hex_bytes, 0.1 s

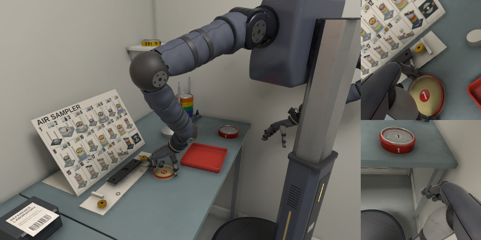R 477 585 1066, -25 93 -28, -59 8 80, 96, tips 15 -12 123, 21 106 124, 4 106 125, -13 107 122, -28 104 102. L -66 555 784, 0 100 0, 90 0 -43, 85, tips 15 1 124, 23 -101 126, 6 -98 125, -10 -40 66, -21 -39 59. Camera 572, 0 40 92, 100 1 0

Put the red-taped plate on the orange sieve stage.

8008008008008008000008008008008008008008008008008008008008008008008008008008008008004998008008008008008008008177FF80080080080C7FF7FD
